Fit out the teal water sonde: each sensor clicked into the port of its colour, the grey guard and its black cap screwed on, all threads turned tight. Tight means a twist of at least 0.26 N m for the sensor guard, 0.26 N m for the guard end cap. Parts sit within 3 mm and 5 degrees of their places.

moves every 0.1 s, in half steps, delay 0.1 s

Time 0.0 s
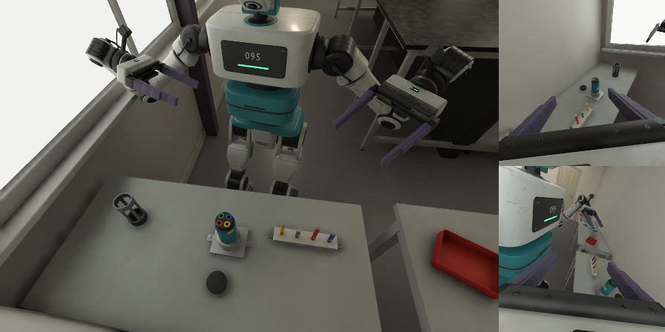C551 R454592392590533471478478405128e391630458 L561596340423543453447498585128e626631409

hold
B499500504
B497500513
B494500526
L502500502 B491500540
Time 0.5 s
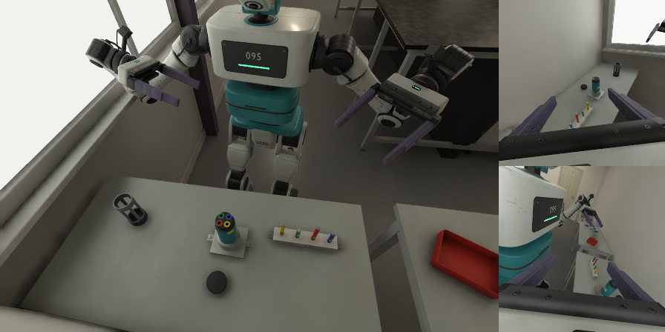C551 R456593391591533473480478405128e391630456 L564596342424543451445498583128e627631411

R502500500 B489499551
L502500502 B487499560
B485499567
L502500500 B483499573
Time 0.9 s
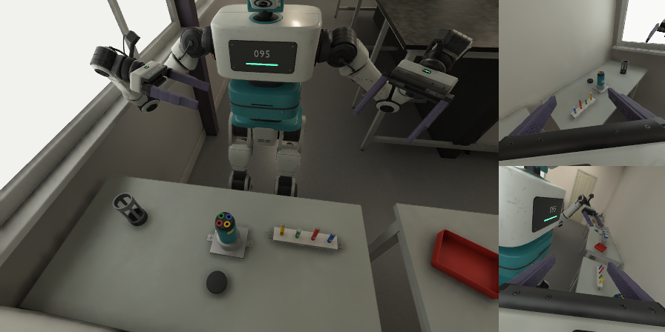C551 R468593388594533489496478403128e393630443 L583596357433543439432498573128e633632433

R502498500 B483499575
B483499575
R500500498500500500500 B484499572
B485499567
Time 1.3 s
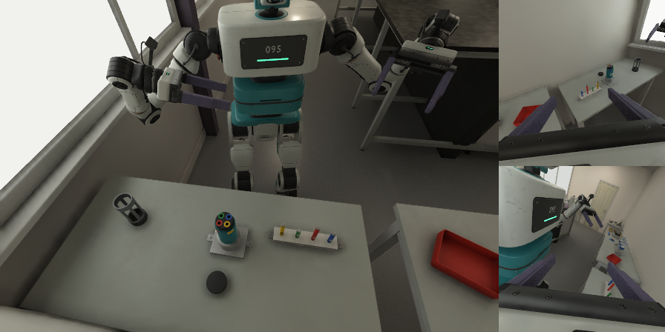C551 R486592386594533510518478404128e400629423 L604596382449542425417498556128e636632467

B487499559
R498500500 B489499550
B491500539
L498500498 B494500527
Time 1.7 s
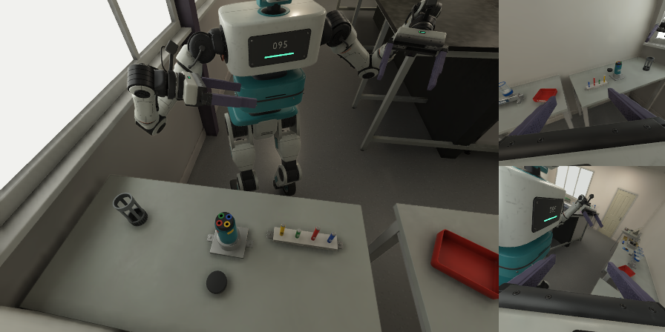C551 R498592388591533526534478409128e408629408 L616596404462542418409498541128e632632495

B497500514
R498502500 L498500496
hold
hold
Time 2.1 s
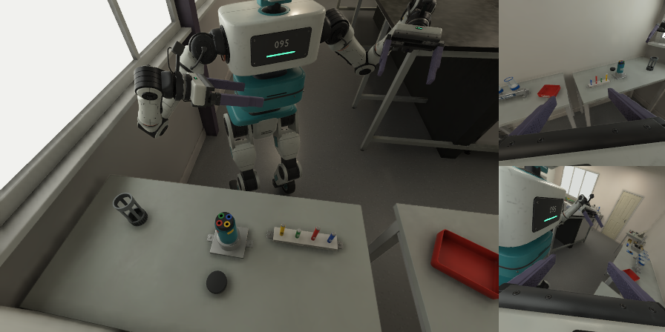C551 R501593388590533529538478410128e411629404 L618596409465543416407498537128e630631503

hold
R500500498500500500494
R505506492502504500500
R511512483502510502477
R520524469504518504500
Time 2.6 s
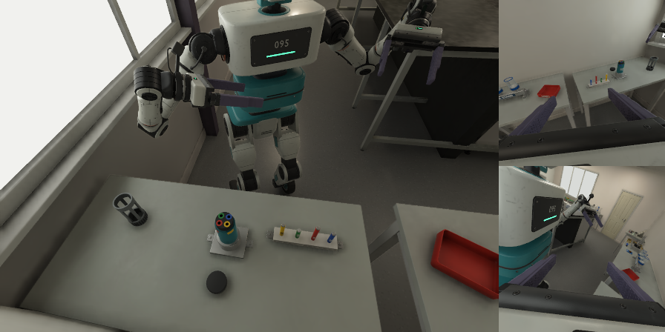C551 R501593388590533528537478409122e411630405 L618596409465543416407498537128e631631503

R527534454506526504481
R534540444508530505500
R536542442508534507480
R534542442510536507500
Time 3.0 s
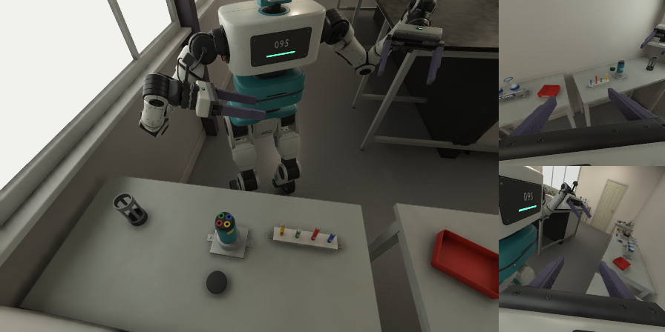C551 R507600379593535514521483404086e411631407 L618596409465543416407498537128e631631503

R532542442510536507479
R530542442508536507500
R530540444508536507489
R527538448508536505500e512510497
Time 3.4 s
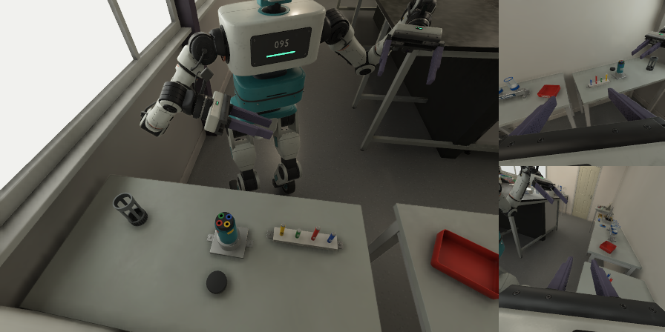C551 R514609366592540492496490401045e411632409 L618596409465543416407498537128e631631503

R525536448508536505500e519512491
R525534450508536507500e523510485
R523534453508536507500e529510482
R521534455510536507500e537516480
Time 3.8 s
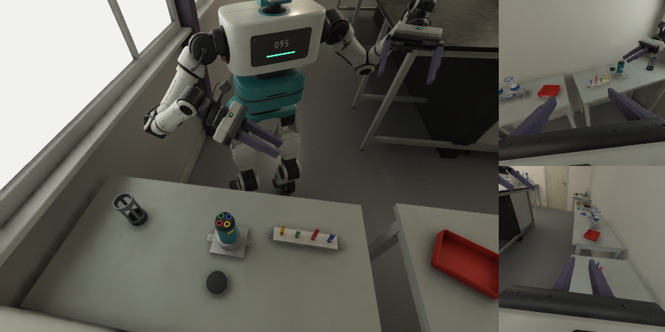C551 R520617355585545471470496405034e414634407 L618596409465543416407498537128e631631503

R519534455510536507500e546518477
R517532455508536507500
R517530459508536507500
R515528461510536507500
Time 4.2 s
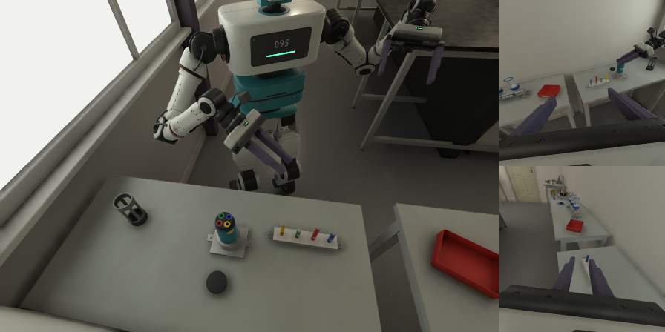C551 R525624345572551453446500416034e424638402 L618596409465543416407498537128e630631503

R514528463510536507500
R512528465508536507500
R512526465508536507500
R512526467508536507500
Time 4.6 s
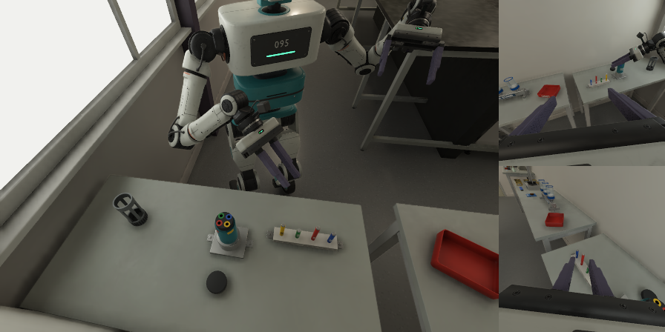C551 R528631337555558440425502434034e437641397 L618596409465543416407498537128e630631503

R514526469510534507500e537474456
R514530469510534507500e505436428
R508536464508536507500e501422426
R508548466508534505500e514436443
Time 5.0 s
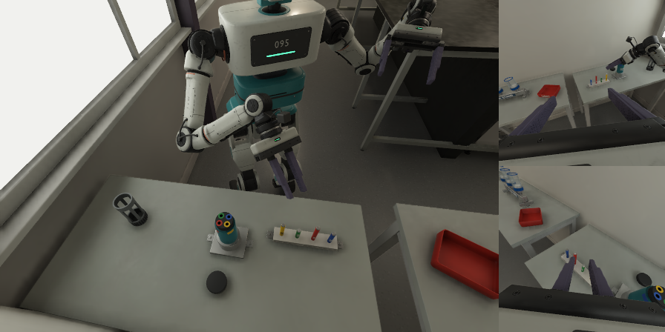C551 R531637330535564432411502455034e446636387 L618596409465543416407498537128e630631503

R510556469508528505500e523452459
R508562474506520504500e518468475
R507564480504512500500e507480486
R505554488e498488494
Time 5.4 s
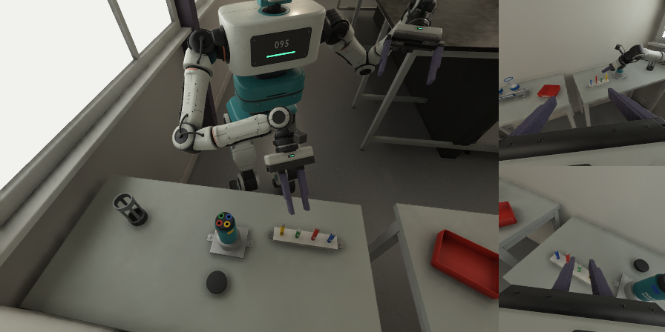C551 R533648323517568429403500476034e450624378 L618596409465543416407498537128e631631503

R502536494502500500500e494492496
R500516498
R500504500500500500500
hold
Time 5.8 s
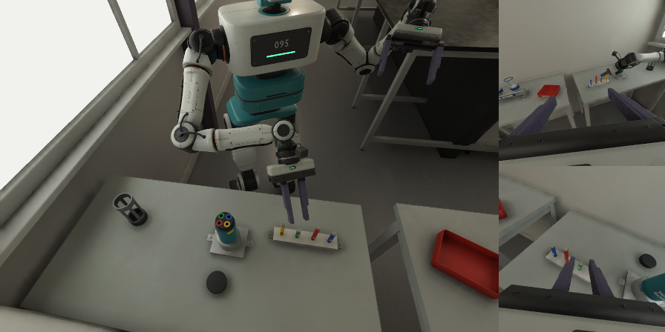C551 R533657321515569429402500478034e449623377 L618596409465543416407498537128e631631503

hold
hold
R500512494500500500497
R503526488500500500490e498494498
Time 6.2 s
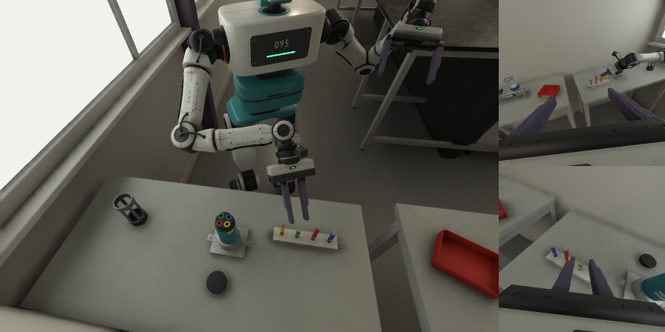C551 R533657321515569429402500479034e449623377 L618596409465543416407498537128e631631503

R505542482e498488494
R504548476500500500489e500490494
R503544480e502492494
R503530486e502494496
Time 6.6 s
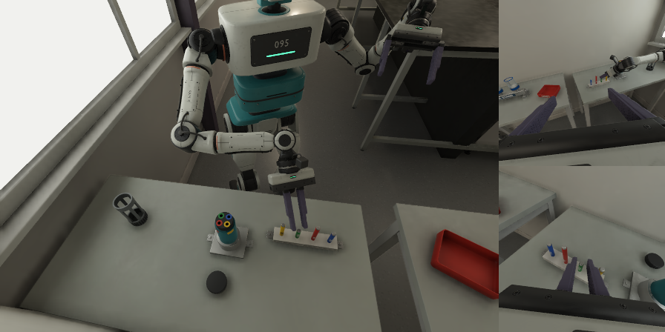C551 R534665317515569429402500479023e450621376 L618596409465543416407498537128e630631503

R503514492e502498498
hold
hold
R500500502500500500477
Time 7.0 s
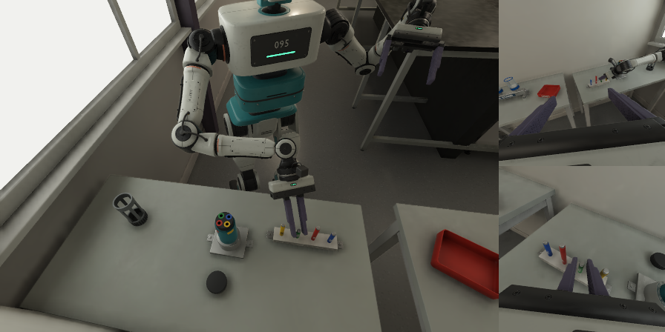C551 R535669315515569429402500479023e450621375 L618596409465543416407498537128e631631503

hold
hold
hold
hold
hold
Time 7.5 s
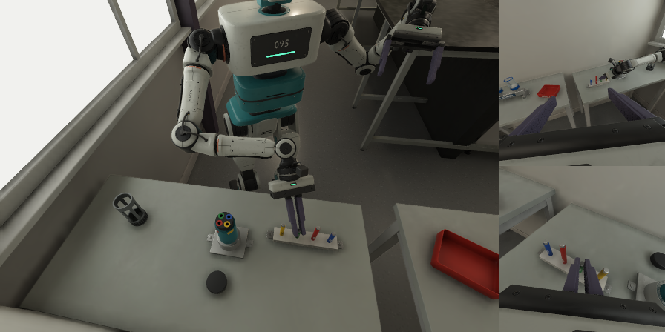C551 R535669315515569429402500479011e450621375 L618596409465543416407498537128e631631503

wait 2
R500488500e498488494
R500474500e497474488
R498448500e493460482
R492428499500498500500e485456481
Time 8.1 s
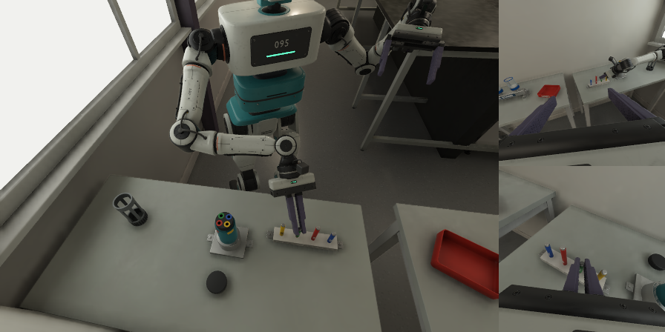C551 R535665315515569429402500479011e450618374 L618596409465543416407498537128e631631503

R476416500500496500500
R462412500502492500500
R444420500502490500500
R430430501500488500500
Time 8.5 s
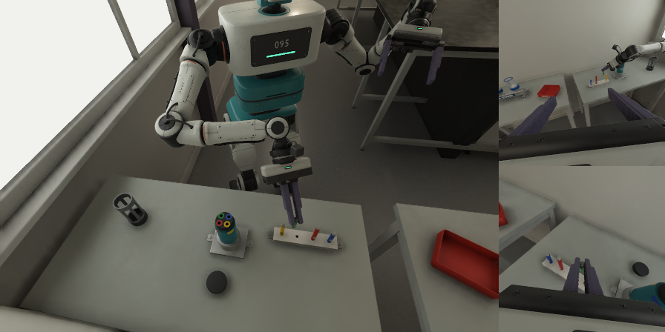C551 R528647315519569430403500474011e443609371 L618596409465543416407498538128e631631503

R422440503500486500500
R420444503500484500500
R418446503500484500500
R416448503500486500500
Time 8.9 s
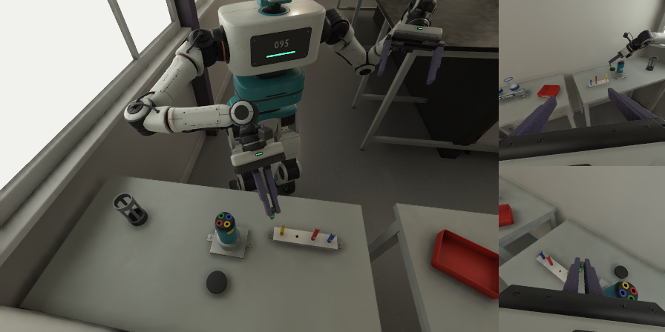C551 R511634316526569433407500464011e424601376 L618596409465542416407498538128e631631503

R416450503500484500500
R416454503500484500500
R414466504500482500500
R416482505500480500500
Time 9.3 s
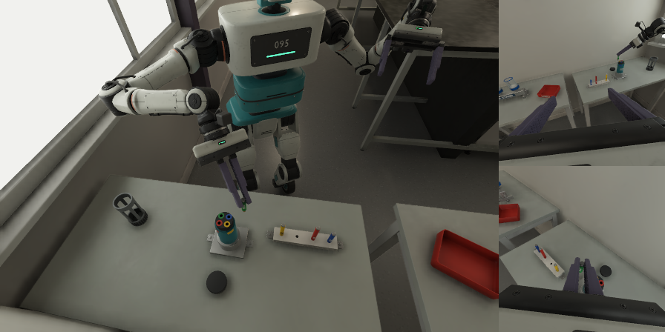C551 R493623317535569436412500453011e405593389 L618596409465542416407498538128e631631503

R432502502500482500500
R452520501500486500500
R474530502500492502500
R490528501
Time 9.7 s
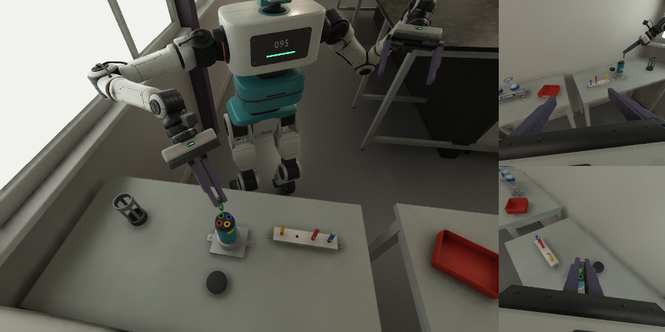C551 R479624318542569441418500442011e393588404 L618596409465543416407498538128e631631503

R498516500
hold
hold
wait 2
R500512500
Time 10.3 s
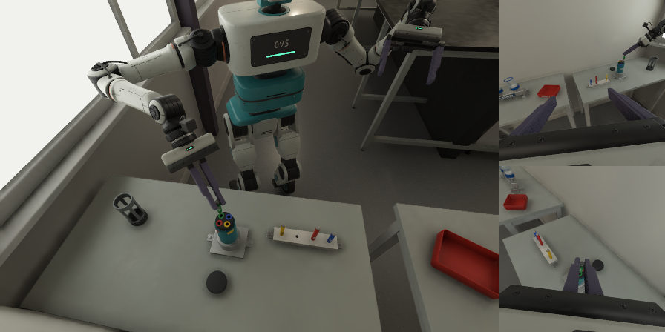C551 R479627318542569441419500442011e392588405 L618596409465543416407498537128e631631503

R500522500
R500524498
R500520498
R500522500
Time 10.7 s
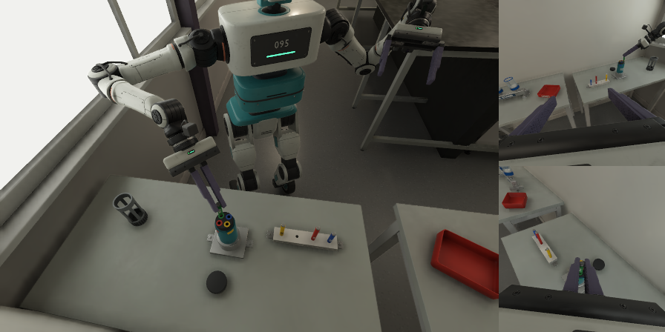C551 R479631318542569441419500442011e392588405 L618596409465543416407498537128e631631503

R500524502
R500526500502500500500
R498524502504500502500
R498526502
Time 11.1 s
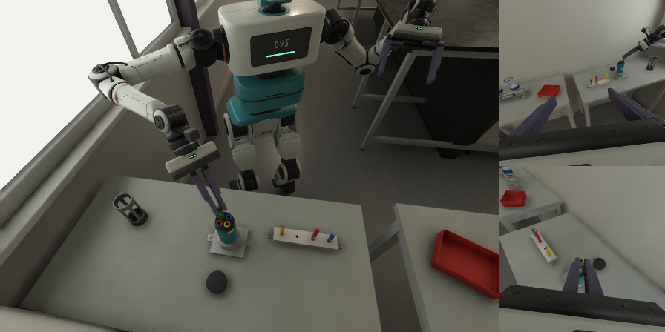C551 R479634318542568440419500442012e392589405 L618596409465542416407498538128e631631503

hold
hold
R500518500504500502500
R500510500
R500504500502500500500
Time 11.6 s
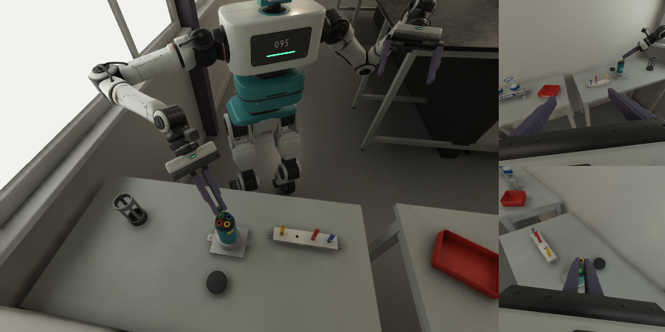C551 R479634318542568440419500442012e392589405 L618596409465542416407498537128e630631503

R500498500
R500496500
R500496500500500500500
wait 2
R500496500500500500510
hold
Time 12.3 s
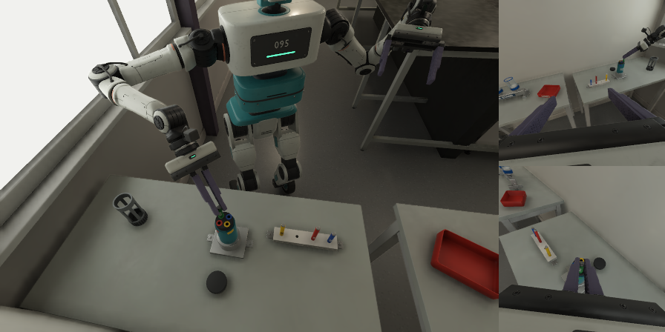C551 R479634318542568441419500442012e392589406 L618596409465543416407498537128e631631503

hold
hold
hold
hold
R498494504
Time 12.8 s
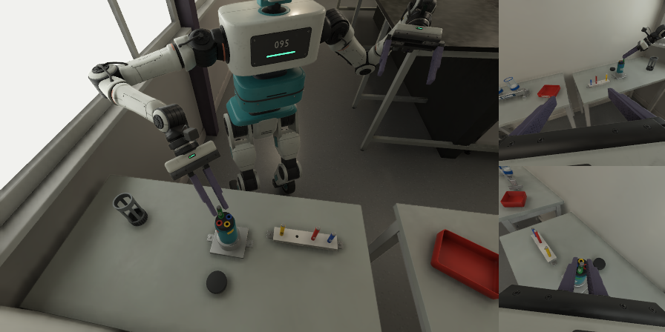C551 R478634318542568441419500442022e392589406 L618596409465543416407498537128e631631503

R495482508
R497468512
R501458514500502500500
R523464512500504500500
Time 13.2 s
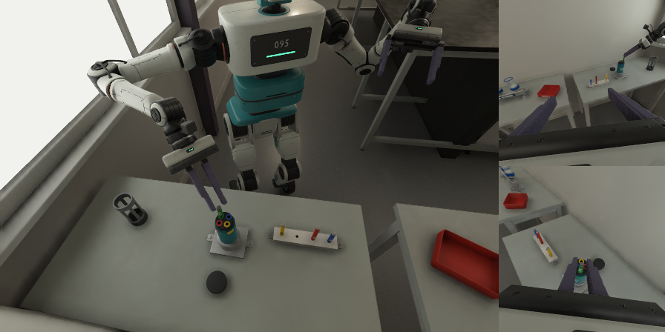C551 R478629319542568440418500442022e391588407 L618596409465543416407498537128e631631503

R554480505500508500500
R580492499500512500503
R596500496500514500500e572532410
R605506495500516500505e586532407
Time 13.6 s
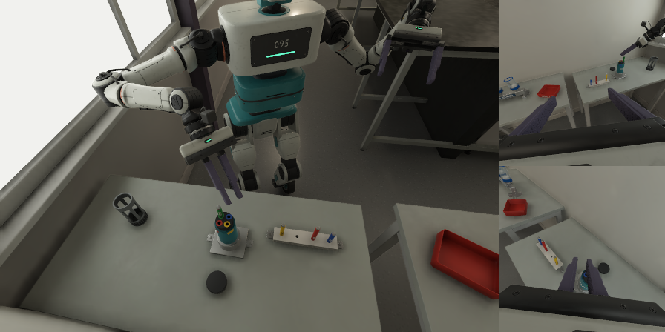C551 R491625320538569438415500448022e397591398 L618596409465543416407498537128e631631503

R607512495500516500500e600532412
R605522495500514500500e605532425
R602528497498514500500
R600536498500514500500
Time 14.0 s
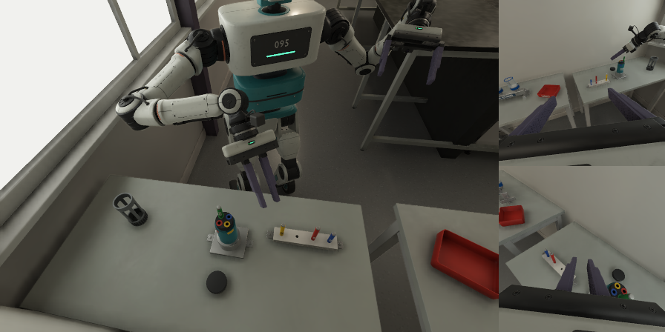C551 R514628319530569434409500458027e418598379 L618596409465543416407498537128e630631503

R598542498500514500500
R598546496500514500500
R598548496498512498500
R596548498498512498500
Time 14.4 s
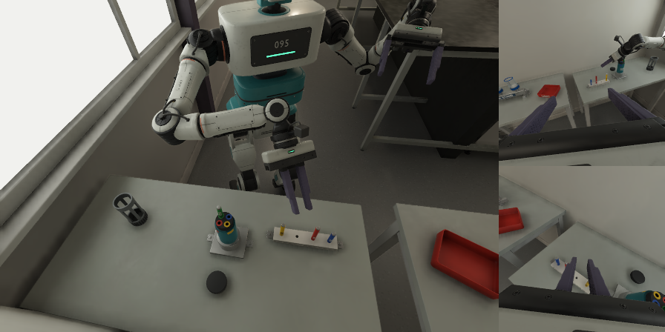C551 R535637318523569431405500468027e443605370 L618596409465543416407498537128e631631503

R594550498500512500500e607502495
R582552495500510500500e592482496
R563556490500508500500e570476499
R539554488500504498500e544484501
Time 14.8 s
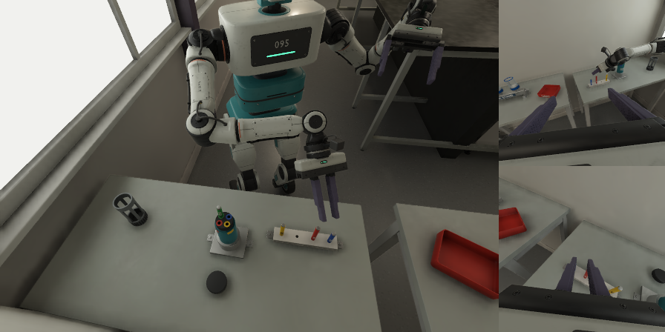C551 R554649317516568429403499477027e466606369 L618596409465543416407498537128e631631503

R519544489500502498500e522492501
R505528492e506498500
hold
R500502500
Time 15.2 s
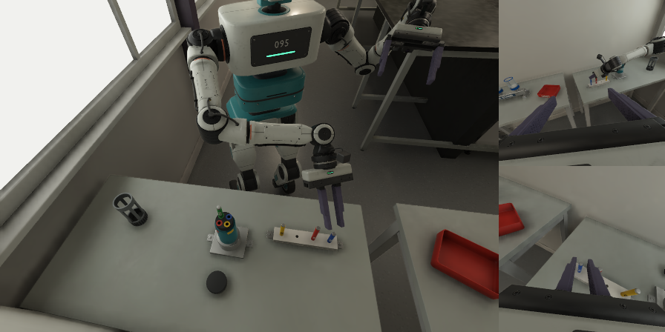C551 R558657315515568429402500479027e473604369 L618596409465543416407498537128e630631503

hold
R500500500
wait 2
R500508496
R503518492500500500497
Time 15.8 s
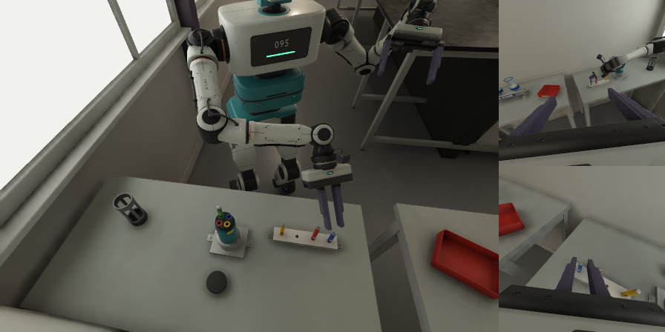C551 R558657315516568429402500479027e473604369 L618596409465543416407498537128e631631503

R503528486
R503534482e508504503
R503530484e506502502
R503520488e506502502
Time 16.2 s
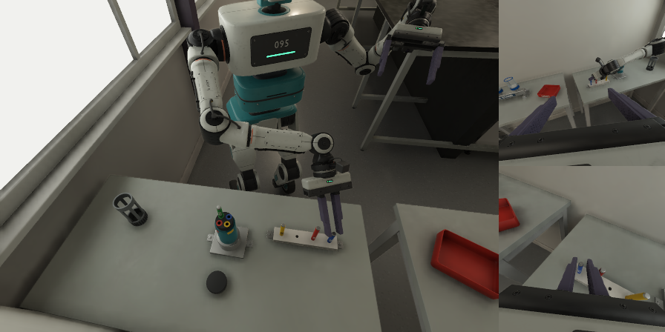C551 R559663312516568429402500479024e474605369 L618596409465543416407498537128e631631503

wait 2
R500500500
R500500500500500500476
hold
R500500500
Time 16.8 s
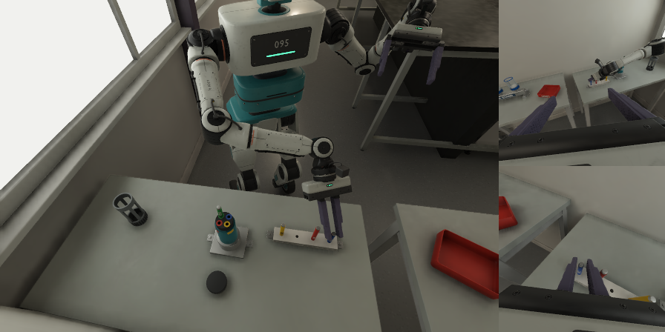C551 R559665311516568429402500479024e475606370 L618596409465543416407498537128e630631503

hold
hold
hold
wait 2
R500486500
